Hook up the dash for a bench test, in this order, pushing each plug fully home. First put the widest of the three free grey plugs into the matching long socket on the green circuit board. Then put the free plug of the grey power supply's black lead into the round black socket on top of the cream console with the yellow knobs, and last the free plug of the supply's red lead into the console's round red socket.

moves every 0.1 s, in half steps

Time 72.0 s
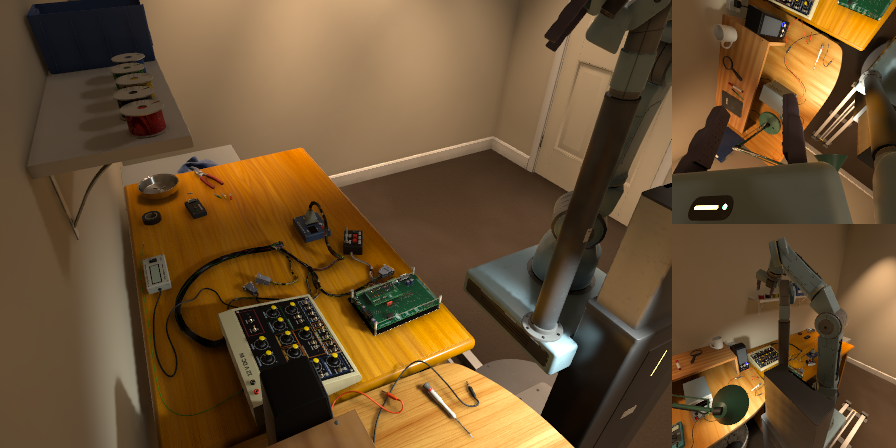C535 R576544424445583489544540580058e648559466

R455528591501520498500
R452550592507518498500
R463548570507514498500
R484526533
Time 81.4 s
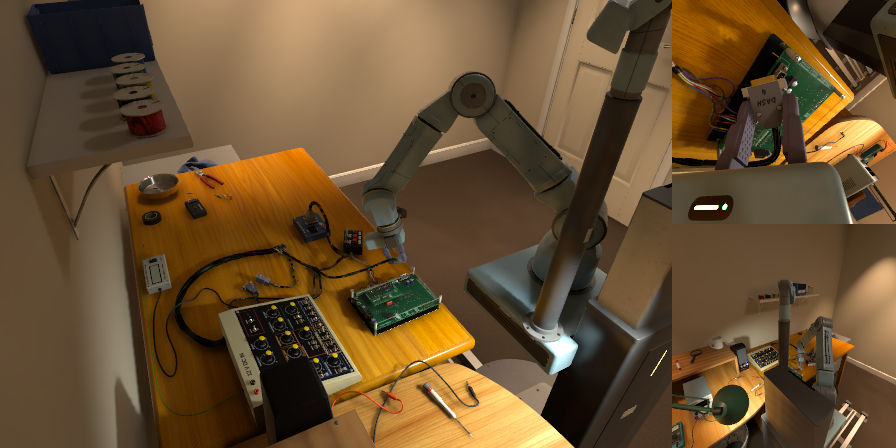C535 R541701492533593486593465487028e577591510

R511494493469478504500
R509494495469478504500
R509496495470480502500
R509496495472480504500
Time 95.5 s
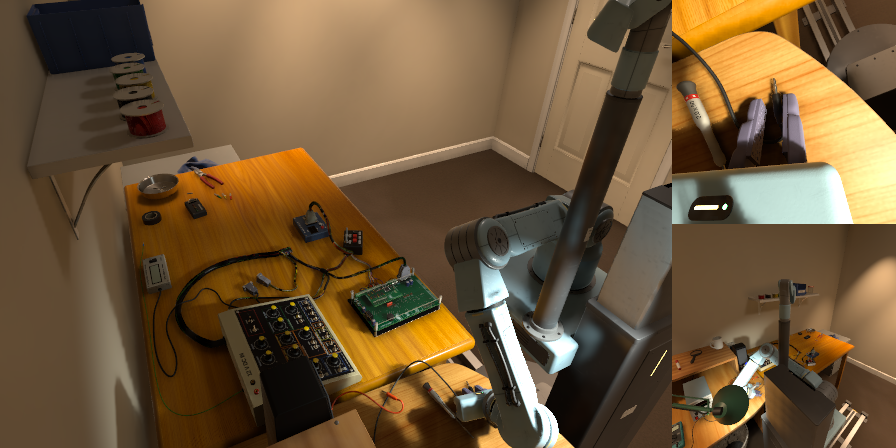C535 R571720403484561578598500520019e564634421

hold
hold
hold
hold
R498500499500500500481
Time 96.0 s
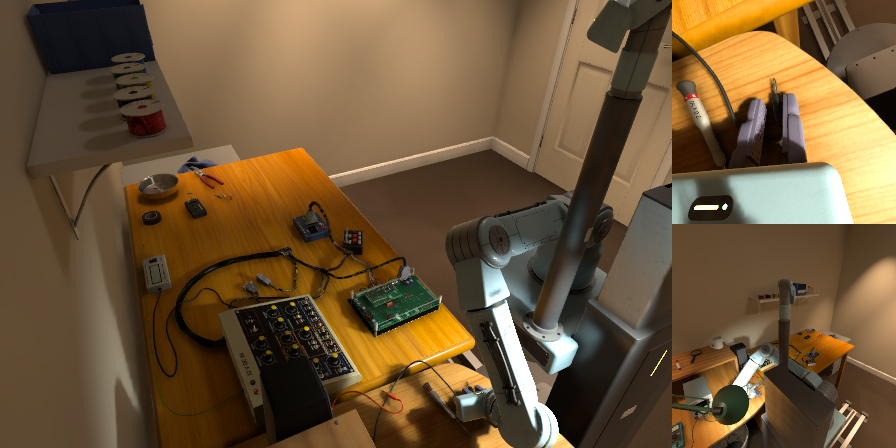C535 R571720403484561577598500520019e564633421

R496500499
R496500499
R496500499
hold
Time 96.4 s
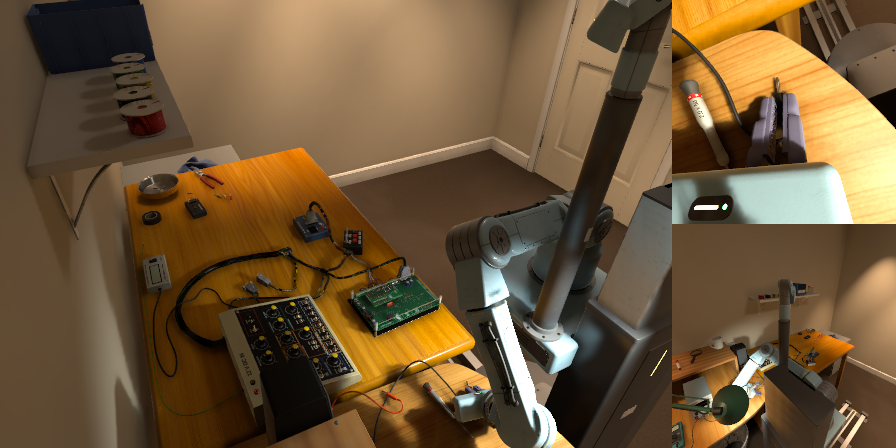C535 R570720403484561577598500520008e564633421

hold
hold
R500474500495504504500
R497448500488510506500
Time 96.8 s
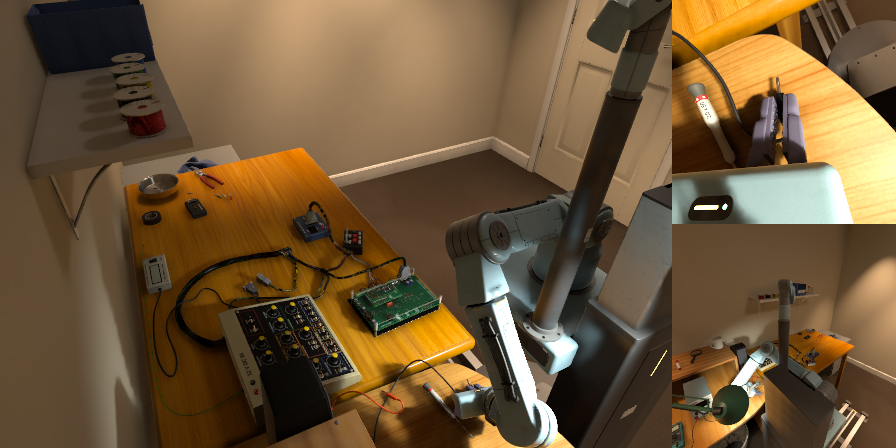C535 R570716402485563576598502518007e564632422

R490430500481514508500
R480424500480516510500e492438557
R463430499476518512500
R449444501473518515500
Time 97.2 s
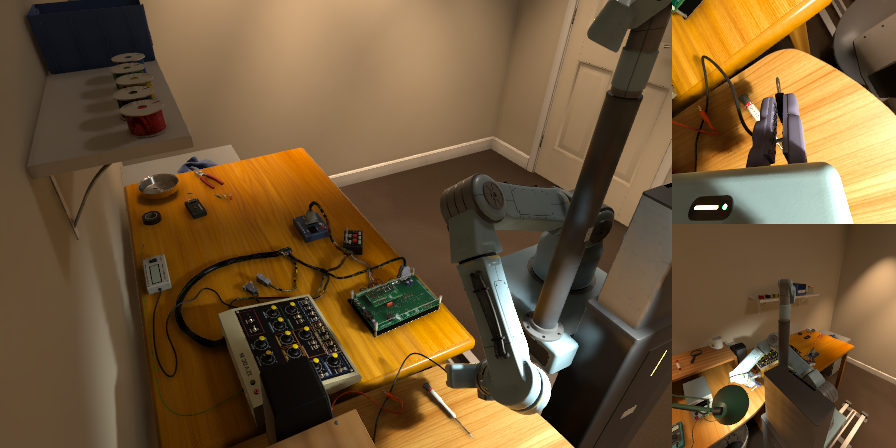C535 R564702402488574566599512505007e562619434

R440454499473520515500
R437456499472520514500
R436460501472520514500e487478563
R435458503471520515500e488480564
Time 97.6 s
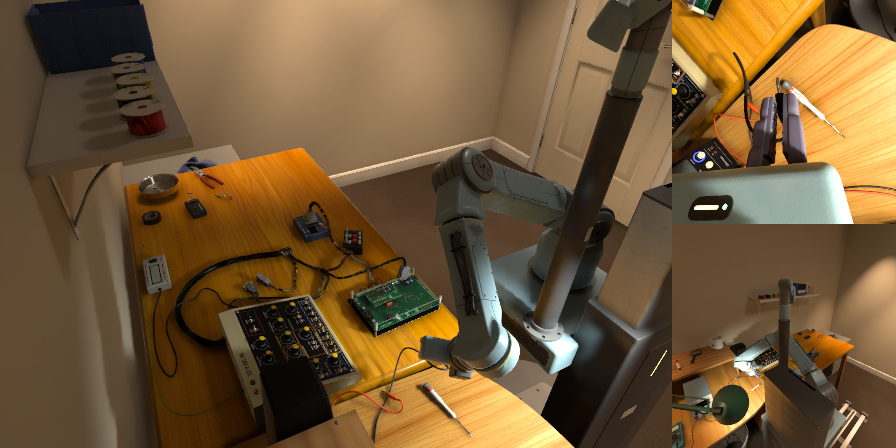C535 R550692403488585551597522486007e560611448

R436460501473518515500e493482558
R436460501473518515500
R436462501472520514500
R432464503472520514500
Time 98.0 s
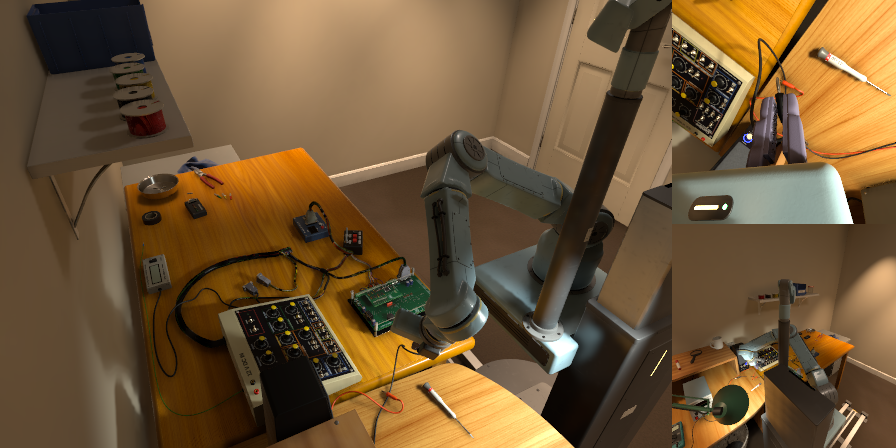C535 R536683403485593534591527467007e559608460

R426478504472518514500
R419488503472520516500e483518545
R412494503471520515500e478528541
R412498503472520514500e479530537
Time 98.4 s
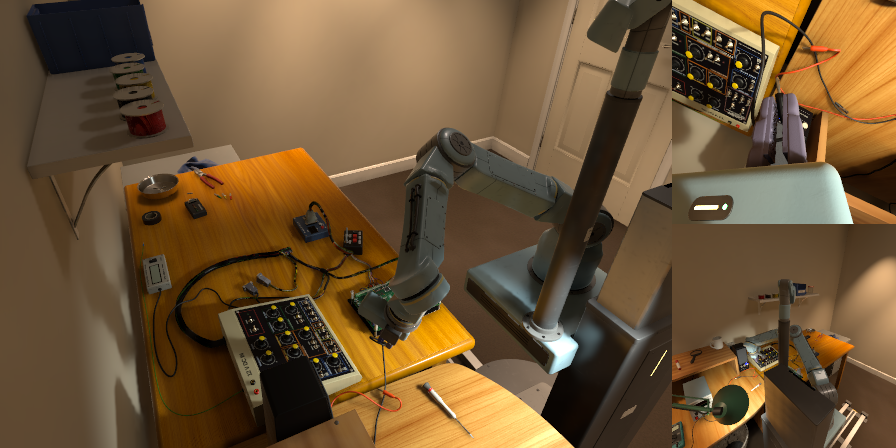C535 R518681403478596517582527449007e556611469

R412500503472520514500e482530534
R414502504473518515500e482534529
R411500504472518516500
R411502504471520515500
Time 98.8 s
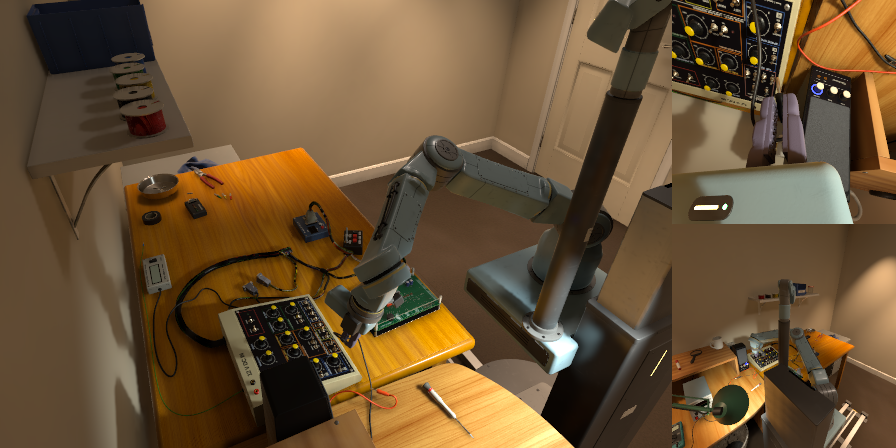C535 R499681405469595501570523433007e552618476

R414500504472520514500
R412502503473520515500
R412502503472520516500e483546515
R414504504472518516500e482552514
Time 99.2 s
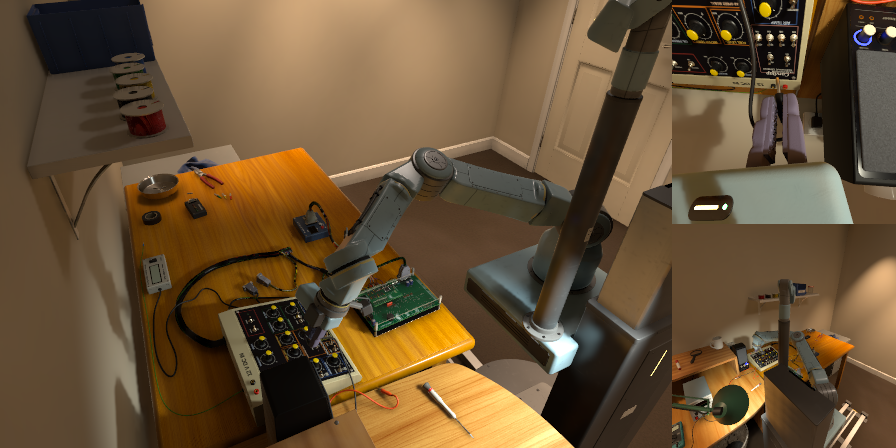C535 R480681405458590487557515419007e549626479

R412510500473518515500
R415516490475518513500
R425524480480514510500
R433526476485510509500
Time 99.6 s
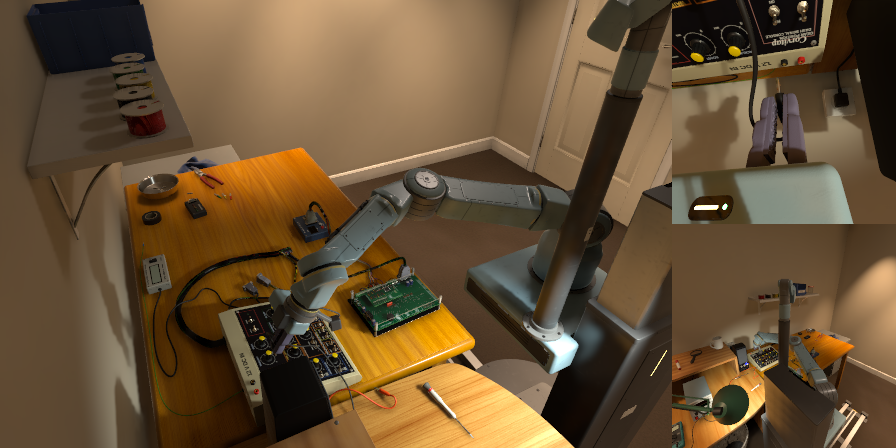C535 R463685403449583478546504411007e545638475

R444526474489508507500
R453524476491506505500
R465518480494504505500
R474516485495504504500
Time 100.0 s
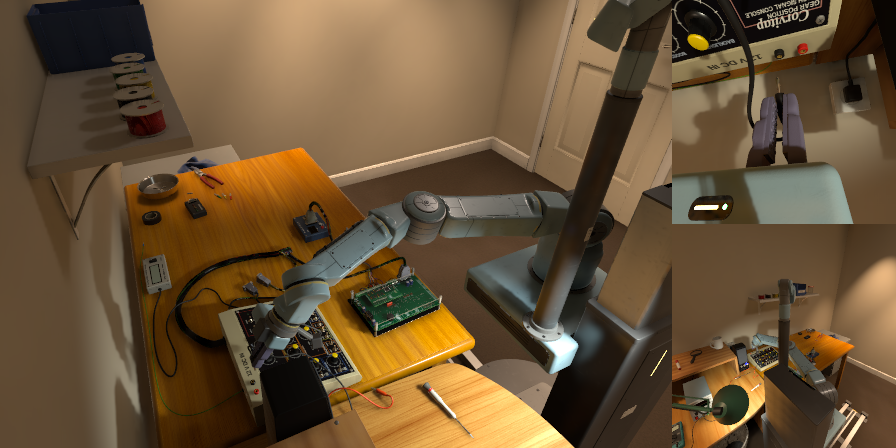C535 R453689399445580475542501409007e545646465

R486508492
hold
hold
hold
hold
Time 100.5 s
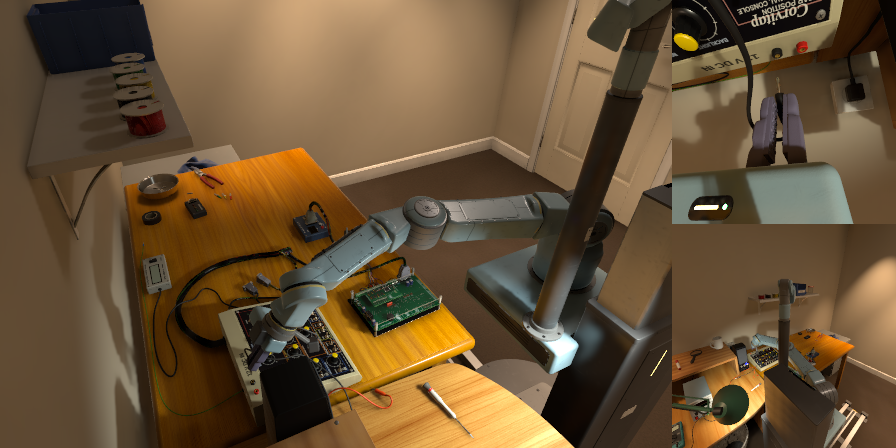C535 R452690398444579475541500409007e545648462

R501504498
R500508497
R501510496
R502508497
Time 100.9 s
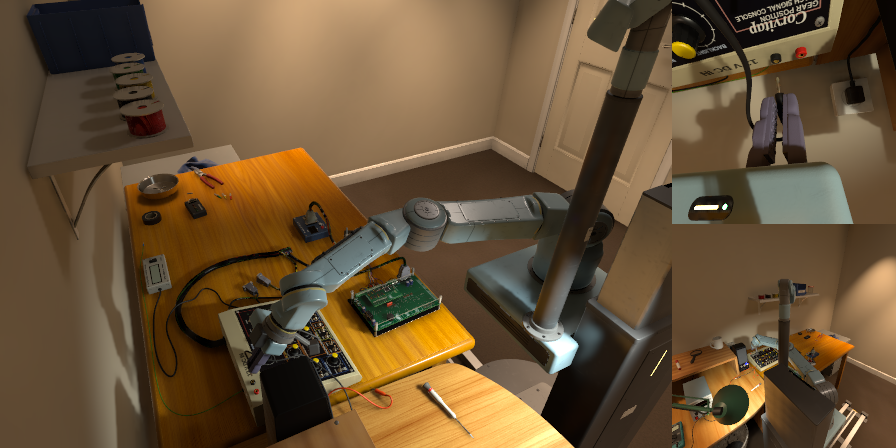C535 R452691398444579475541500409007e545649462

R502508497e499510502
R500510497500498500500e500512500
R498510499e502510501
R500510500
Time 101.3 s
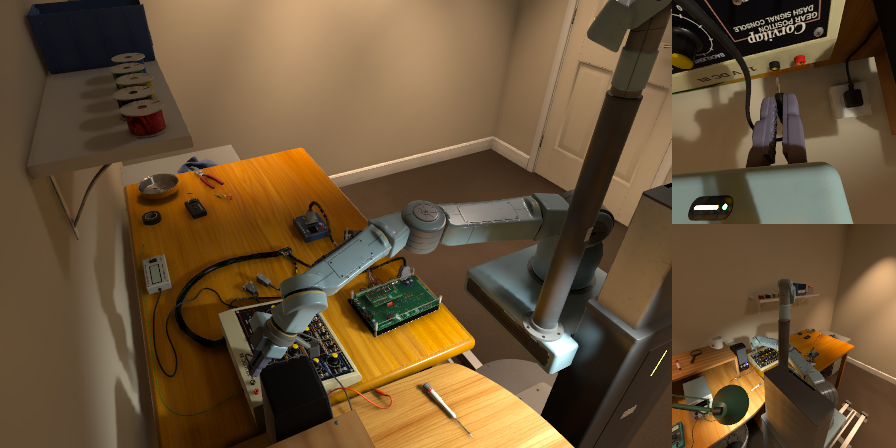C535 R452693398445579474542500409007e545651462

R500510500
R500512500
R498510499
R498510499
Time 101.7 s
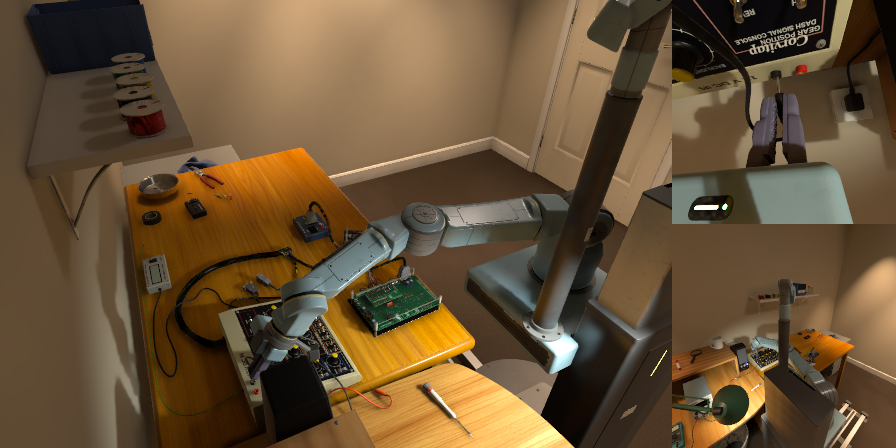C535 R452696397445579474542500409007e545652461

R498510499
R500514500
R501514498500500500500
R501514498
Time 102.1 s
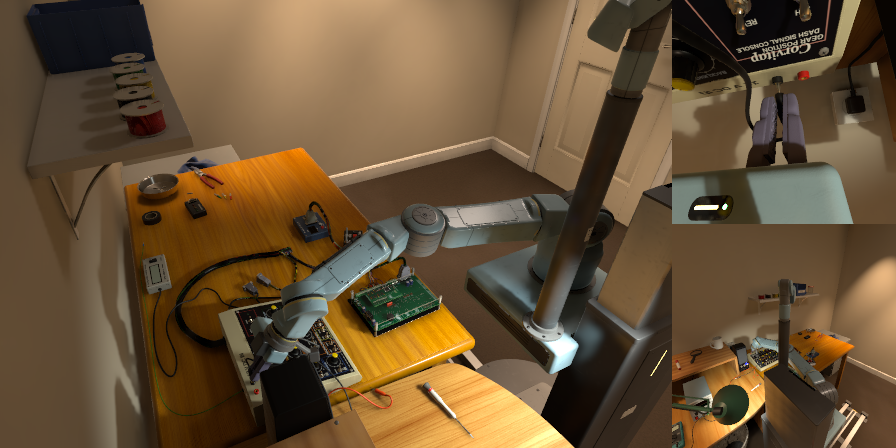C535 R452697398444579474542501409007e544653461

R501518498
R501516498
R501516498
R501520498
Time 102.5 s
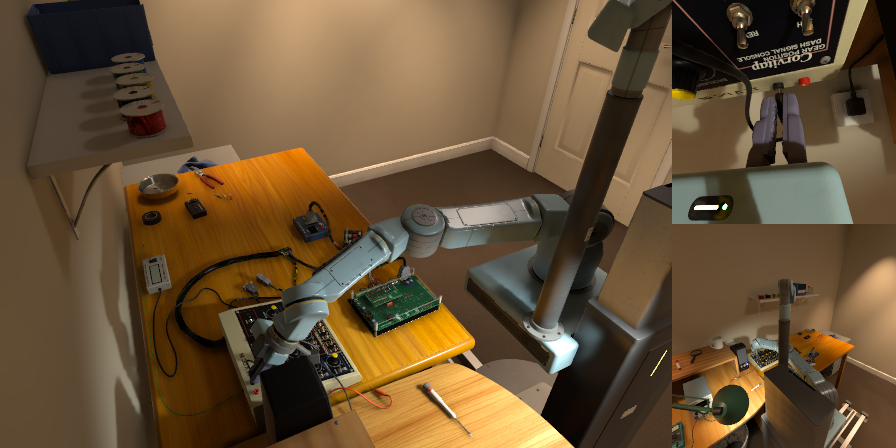C535 R452699398443578474542501409007e544654462

R501522498
R501524498
hold
hold
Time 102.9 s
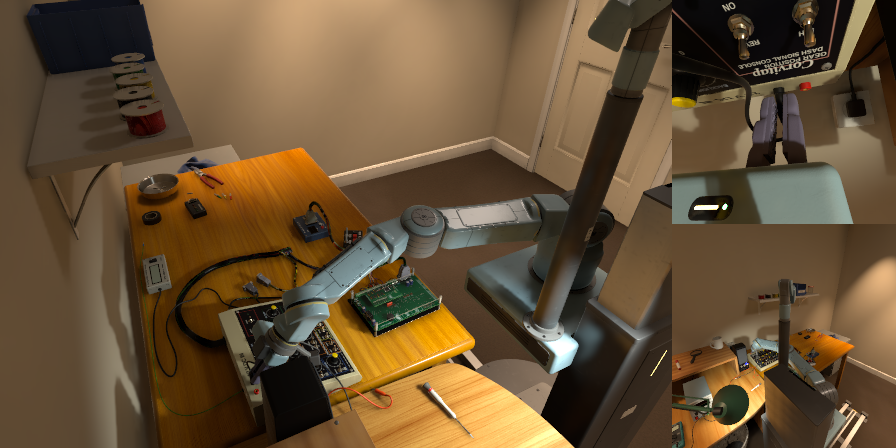C535 R452700398443578474542501409007e544655462

R501508498
R501500498500500497510
R501498498500500497508
hold
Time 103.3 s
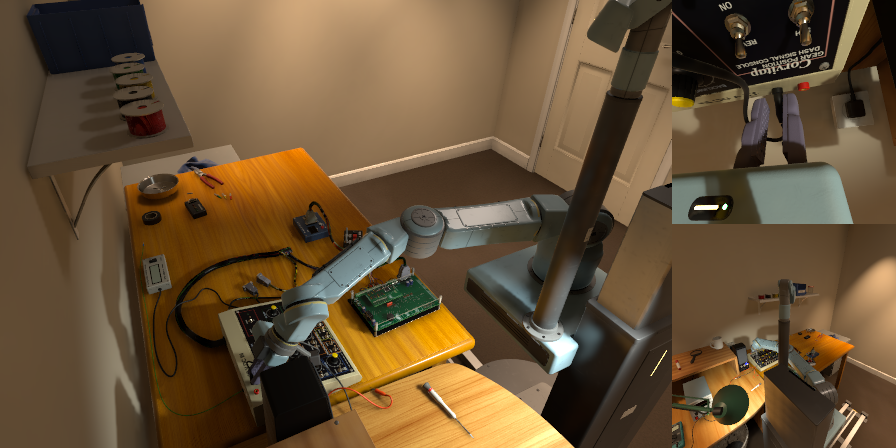C535 R452699397444579474542500409015e544654462

hold
hold
R501500498
hold
R501500496
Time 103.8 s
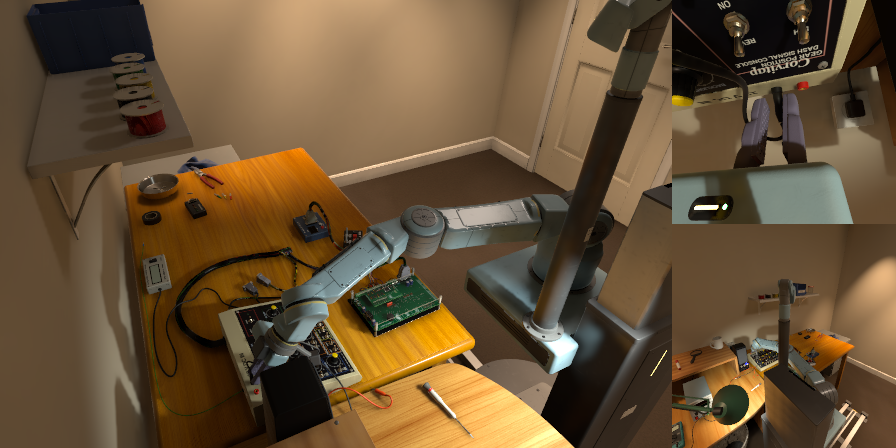C535 R452699397444579474542500409015e544654462

R502496497
R513478503
R524456511503498500500
R538442519507494501500e498448554
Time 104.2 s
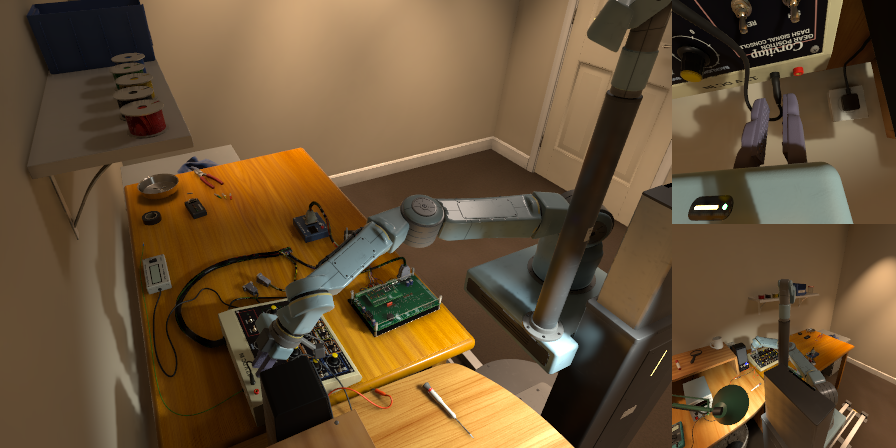C535 R456693398445579475543501410015e544649465

R550446524512488497500e504446561
R555462530518480496500
R556480528524474496500
R555488527526472495500
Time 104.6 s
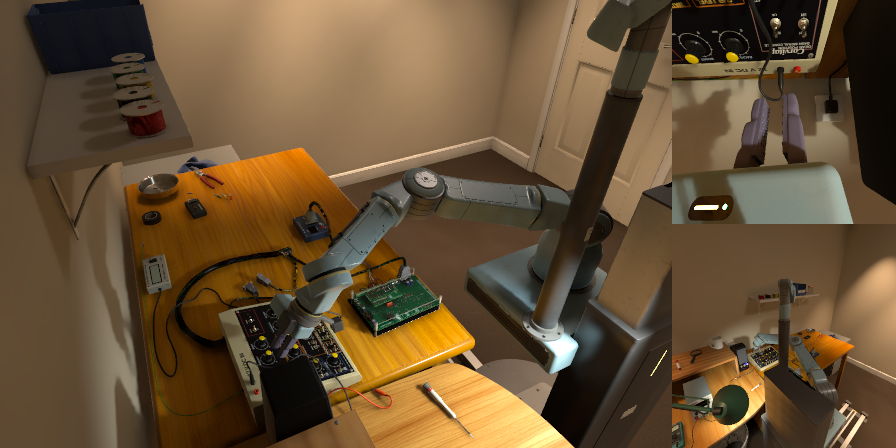C535 R468686404450584479556513418015e545638477

R555488527528472496500
R552492525526474495500e510464523
R551494519526474495500e509468515
R545500510528474494500
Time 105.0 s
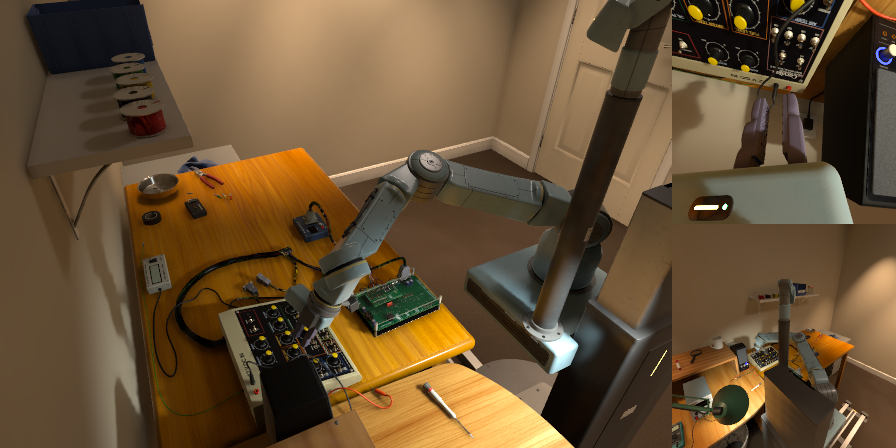C535 R479684409456589487572526435015e548630482

R542502502526474495500
R539508492526474495500
R536506493526474495503
R536506490526474495503
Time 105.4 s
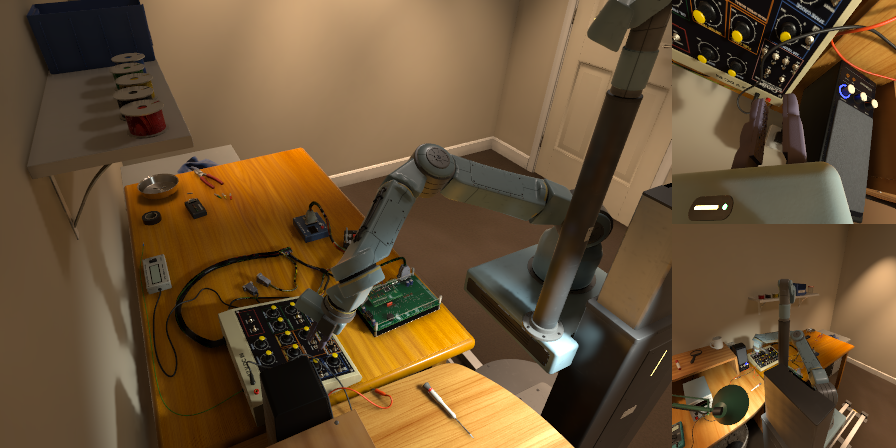C535 R487686408461592497583534457019e549624479

R537508491526474495500
R537508491526474495500
R536506490525474497500
R536506490525474497500e506490472
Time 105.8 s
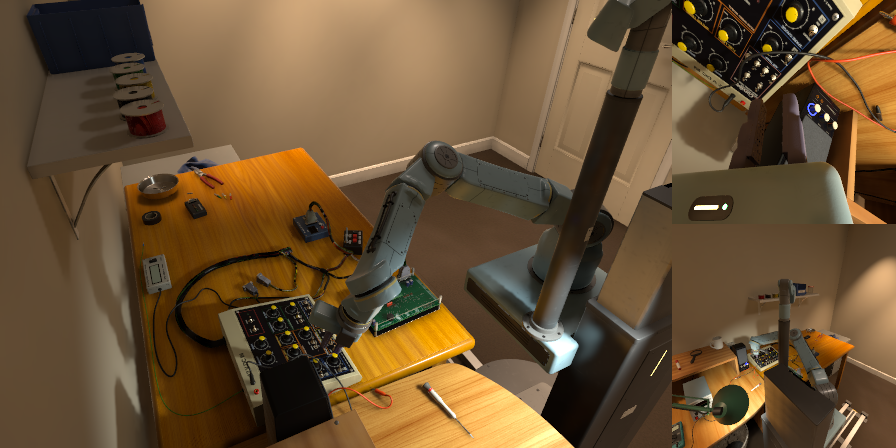C535 R495687406463593507591538481018e551620473

R535506491526474495500
R535508491526474495500
R536506490526474495503
R536506490526474495503
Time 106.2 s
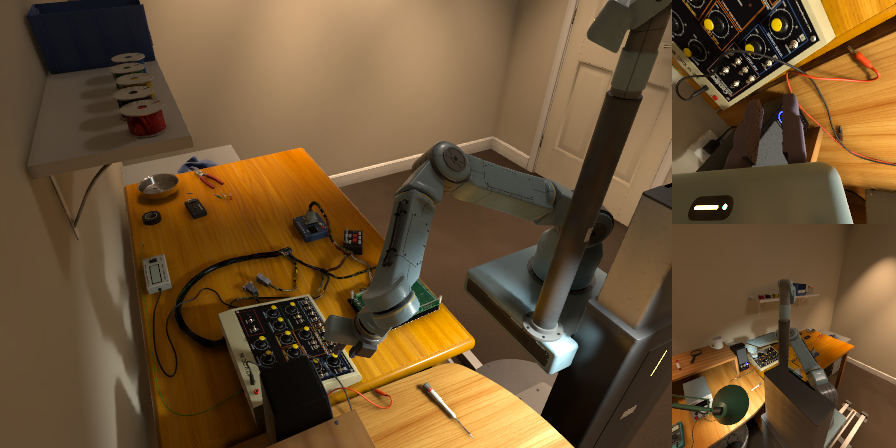C535 R502689404464591518593536507021e553617466

R535506491525474497500
R535506491525474497500
R535506491526474495500
R536508490526474495500
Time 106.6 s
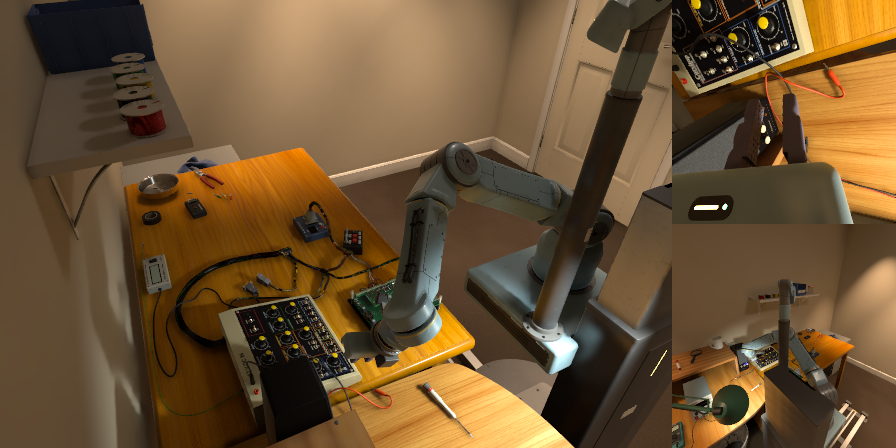C535 R510690402462588529590529532021e556613458

R533510490525474497500
R532520494525474497500e506502469
R531534496526474495500
R528548499526474495500
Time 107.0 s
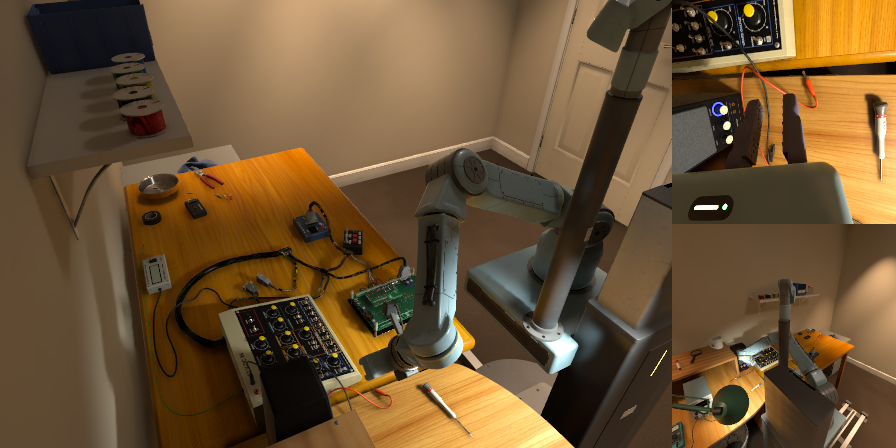C535 R517696401458583537583518553021e558613451

R528552499525474497500
R526552500522478497500
R522548502521480496500
R517540501518482496500
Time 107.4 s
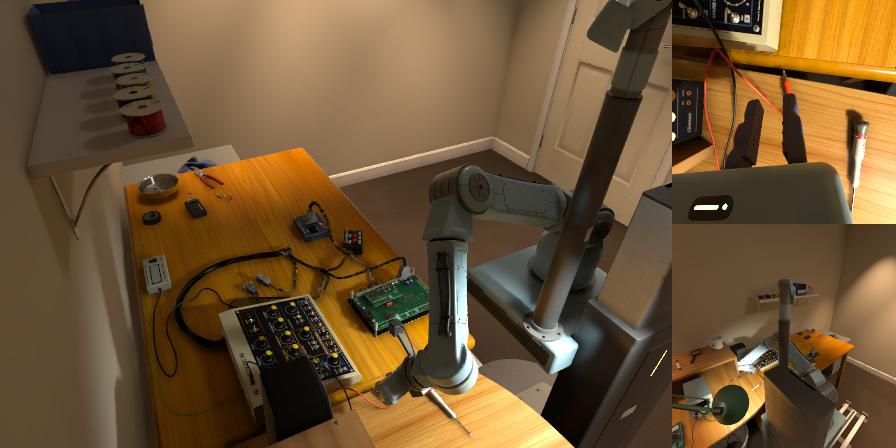C535 R522706401453577543573506568021e558618443

R516534499514486498500e497522480
R513528500511488499500
R512520501508490499500
R507512501
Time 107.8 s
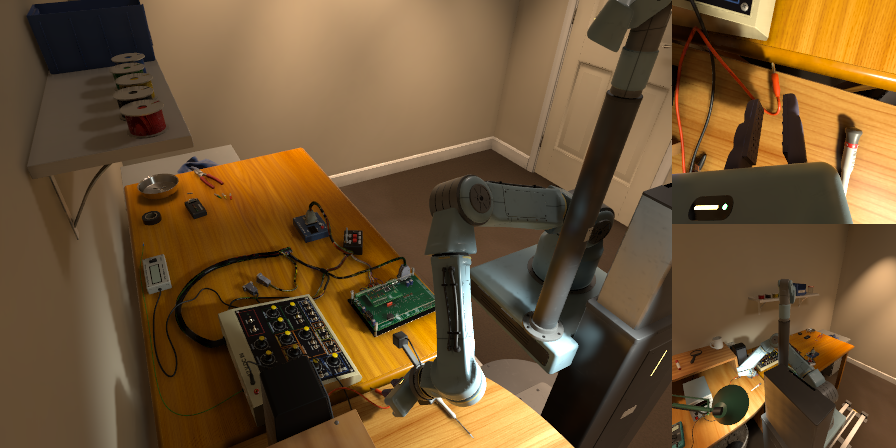C535 R525712401450574545567499574021e558621440

hold
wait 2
R497500500
R496504502500500497500
R495508504
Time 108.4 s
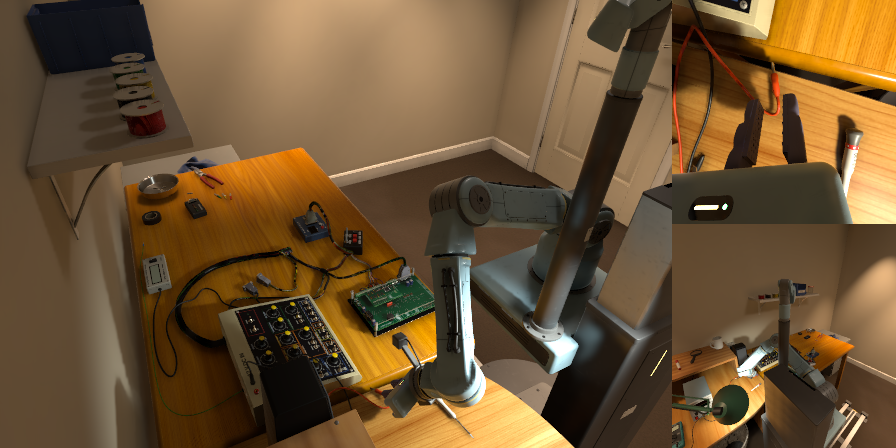C535 R524712401451574545567499574021e558622440

R492508504498498499500
R492506504497498498500
R494506505
R494506505498500499500
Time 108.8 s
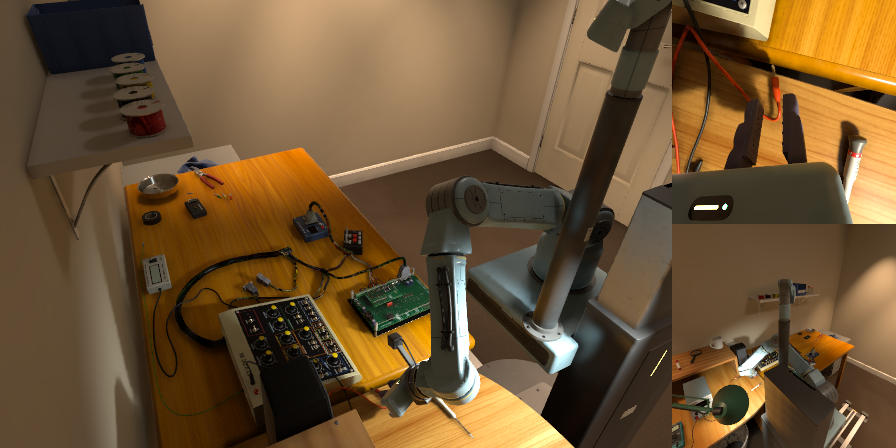C535 R523714402452576544566499575021e557623441

R493508502498500499500
R493508502497500498500
R495508504
R494506505498498499500
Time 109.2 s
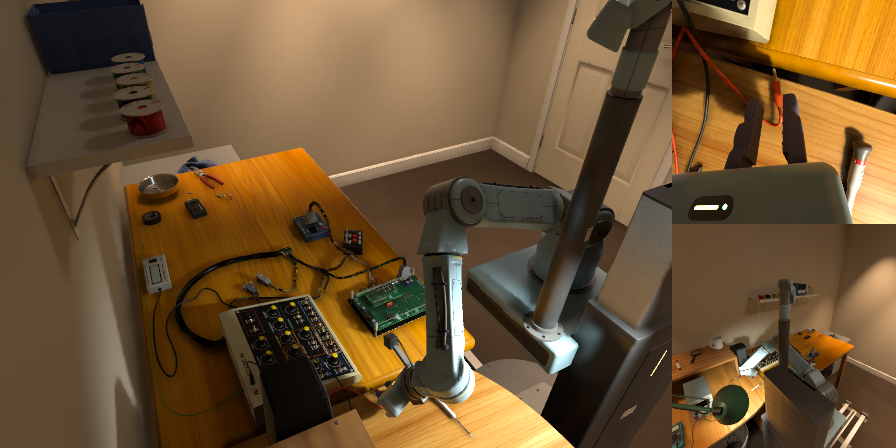C535 R522715402453577542566499575021e556624443

R494508505497498498500
R494508505497500498497
R494508505500500497500
R493506502500498497500
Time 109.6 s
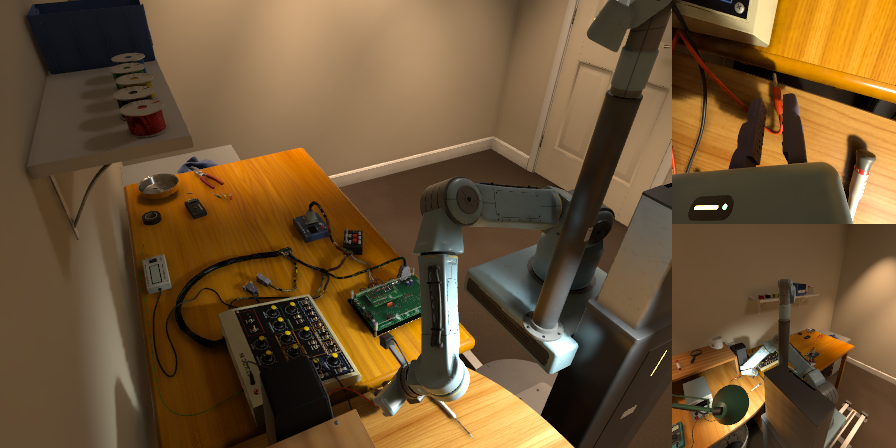C535 R520717404454579541566499576018e555625444

R493506502497498498500
R495508504
R498510503
R499510502
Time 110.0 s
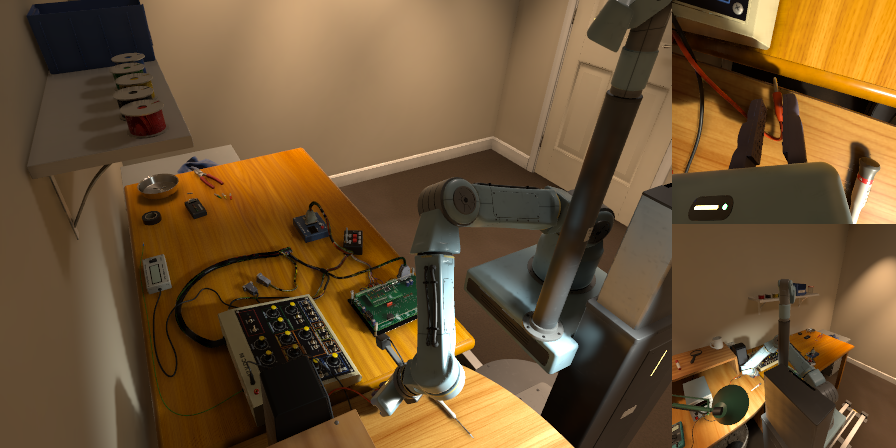C535 R519719404454580540565500576018e554626446

R500510500
R500510500
R500512500
R500500500
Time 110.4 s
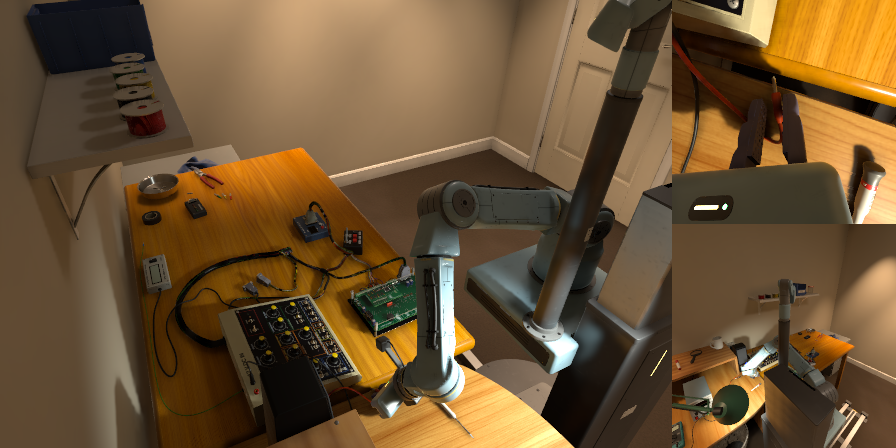C535 R519720404454579539565500576018e554627445

hold
hold
hold
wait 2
R498500499500500500482
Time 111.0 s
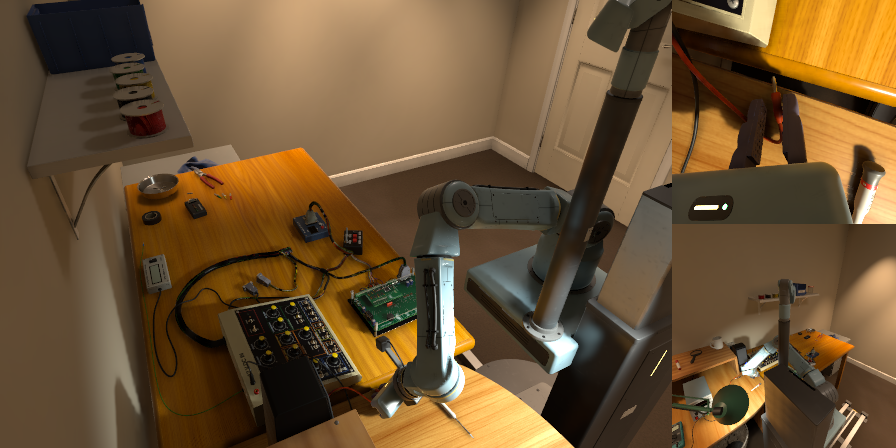C535 R519720404454580539565500576018e554627445

R497500498
R497500498
R497500498
hold
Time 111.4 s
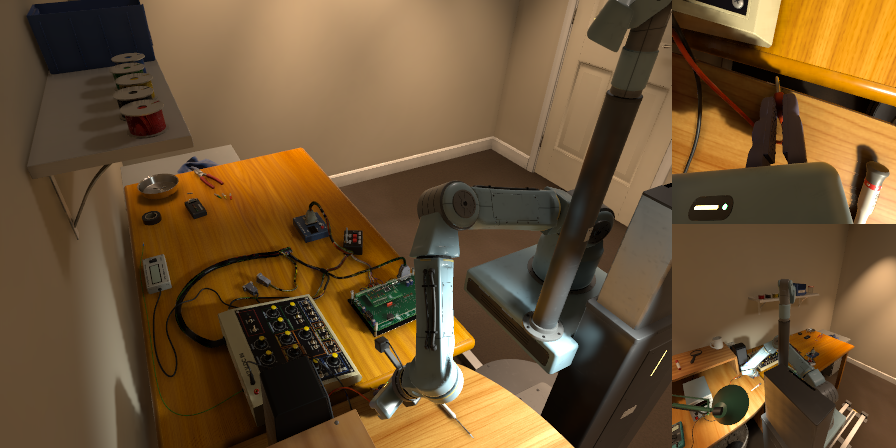C535 R518720404454580540565500576007e554627445

hold
hold
R498472499494506501500
R497444498487514500500
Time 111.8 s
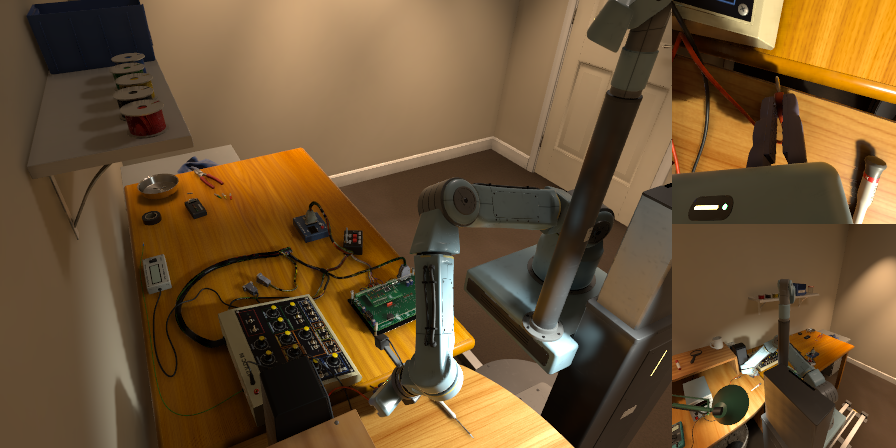C535 R518716403455581539567502574007e554626446

R494426498480520503500
R491426495478524503500e505460539
R484434495475528503500
R476450494475530503500
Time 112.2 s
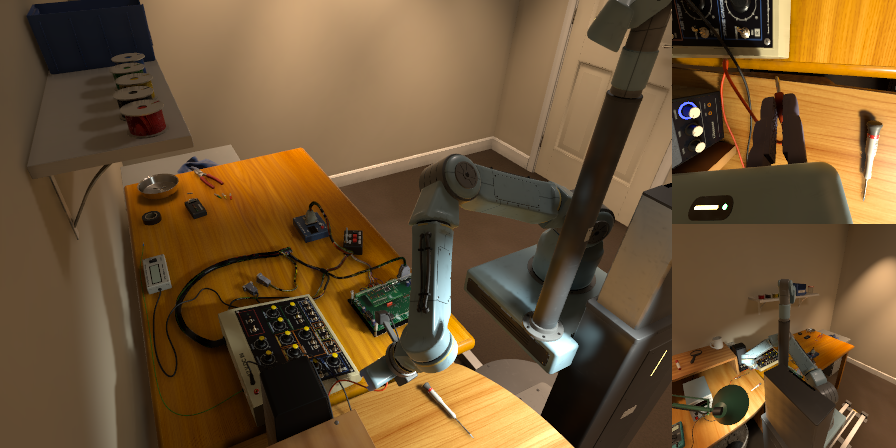C535 R515702403460586532580515559007e555617453

R474460495475528503500
R472464494475528503500
R474464495475528503500
R472464496475528503500
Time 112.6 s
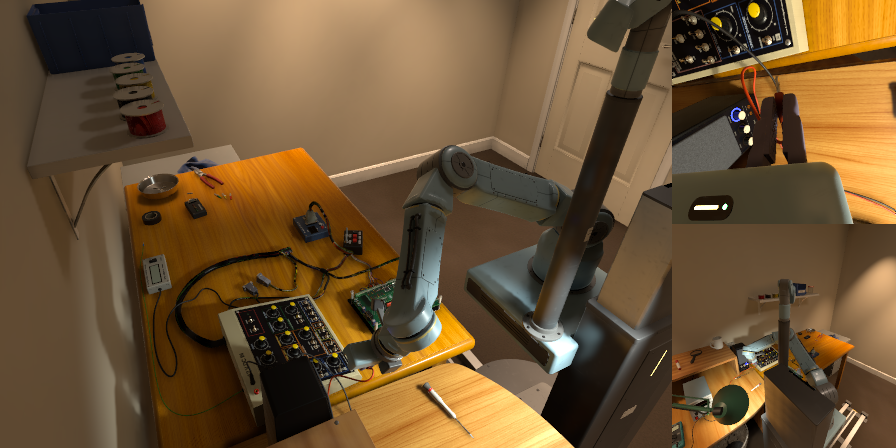C535 R510694401464590523589527537007e555615459

R472462496475528503500
R472464496475528503500e495502529
R472464496474528505500
R471466498474528505500
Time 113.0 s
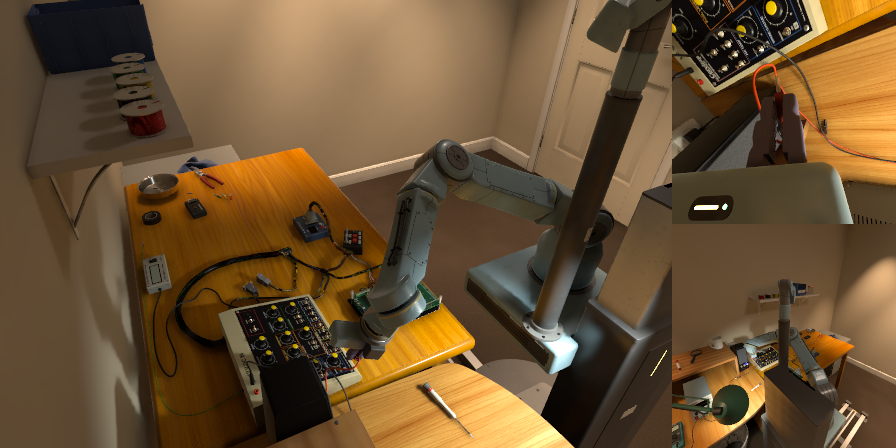C535 R504686401465593513593534511007e554615465

R470470497475528503500
R470478497473528502500
R466488499473528502500
R464496497475528503500
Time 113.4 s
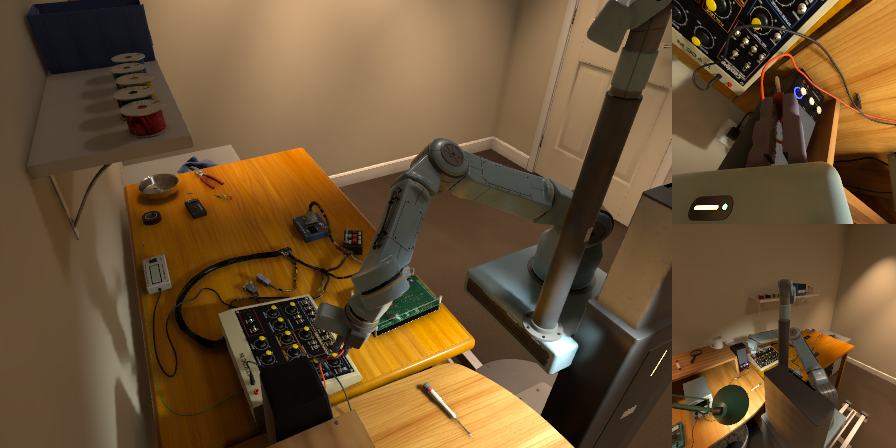C535 R497682400465594502592535484007e553617469

R464500497476528504500
R466500499474528505500e487524520
R464500500474528505500e487528523
R463500499474528505500
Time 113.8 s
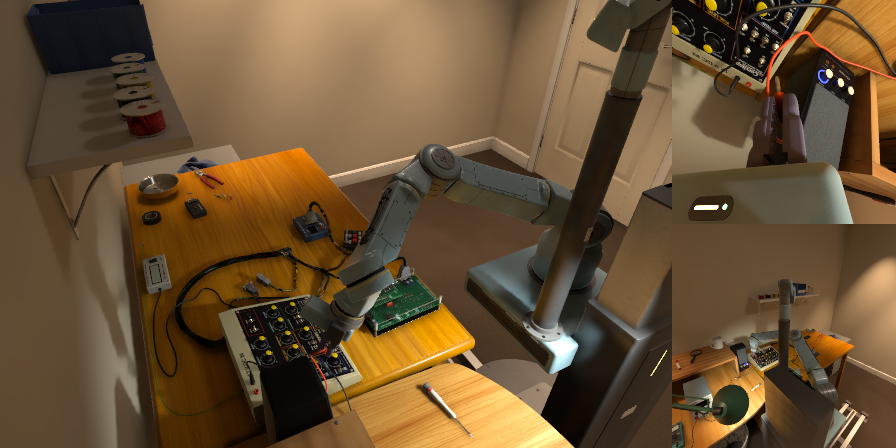C535 R489682400461592492585532459007e550622473

R463500499475528503500
R464498500475528503500
R466500499475528503500
R467500500474528505500
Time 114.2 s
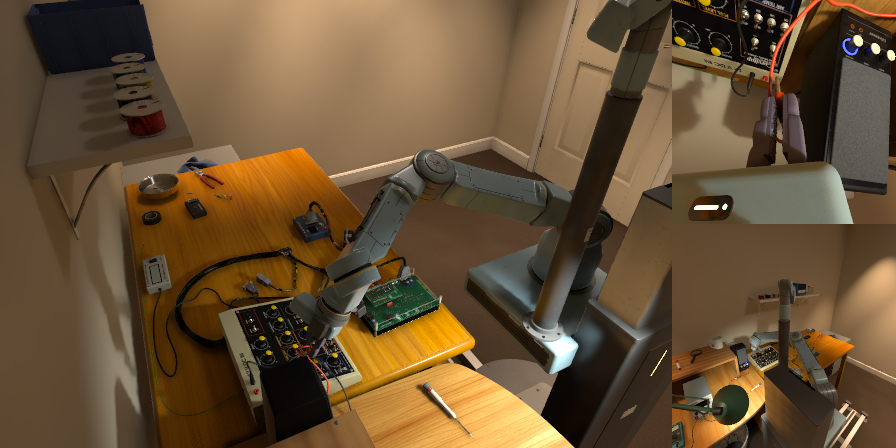C535 R481681399456588483573524436007e549626476

R466502502474528505500
R464502500475526503500
R458506495475526503500
R449514491475526503500e487544490
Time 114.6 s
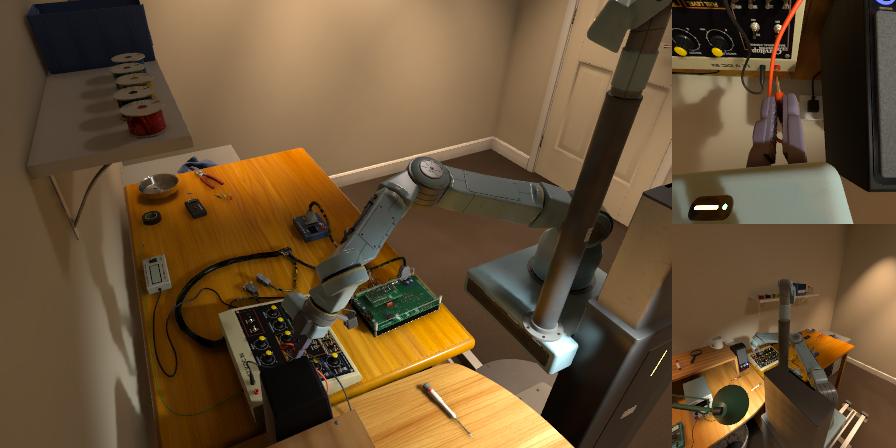C535 R473682399450583476558512419007e547632477

R441522482479524504500e488552470
R438528475485518503500e489552449
R444526474489512501500e496546444
R450524479490510503500e497542445
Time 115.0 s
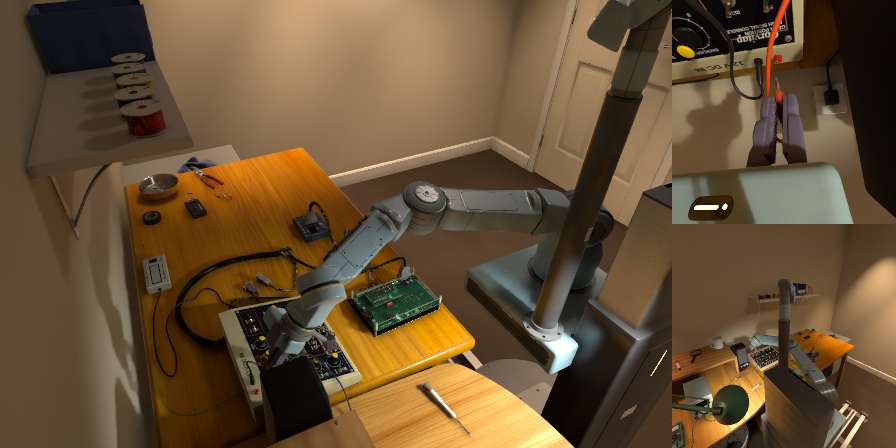C535 R460688394446580473547503412007e545642468

R461520482493510502500e502536451
R470516487494508501500
R483506492
hold
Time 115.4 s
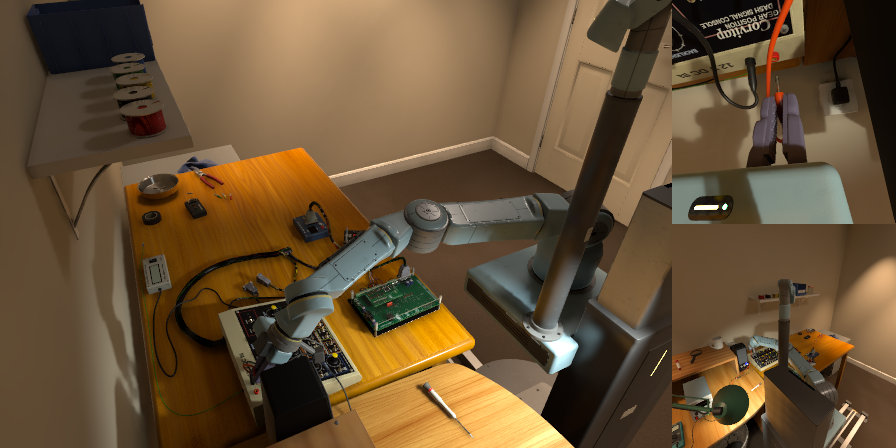C535 R455691392444578473543500410007e545649460

hold
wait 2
R500500500
R498504499
R498508499499500502500
